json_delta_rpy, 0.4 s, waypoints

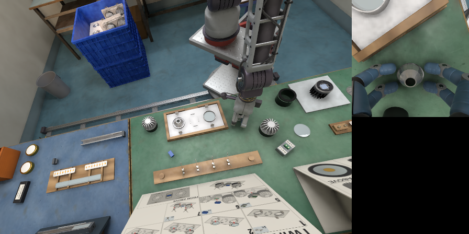R 566 306 -2, 0 0 -100, -93 -36 0, 45, tips 19 -31 131, 18 31 130, -18 30 130, -18 -30 130. Base. Camera 926 407 655, -25 -43 -87, -66 73 -17

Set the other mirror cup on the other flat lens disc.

{"arm": {"position": {"x": -0.3, "y": -0.3, "z": -0.6}, "rotation": {"roll": -0.1, "pitch": 0.0, "yaw": 0.0}, "grip": 0.27, "thumb": {"thumb_x": 0.0, "thumb_y": 6.0, "thumb_z": 0.0}, "index": {"index_x": 0.0, "index_y": -5.0, "index_z": 0.0}, "middle": {"middle_x": 0.0, "middle_y": -5.0, "middle_z": 0.0}, "ring": {"ring_x": 0.0, "ring_y": 5.0, "ring_z": 0.0}}, "base": {"forward": -0.1, "left": 0.1, "turn_left": 0.0}}
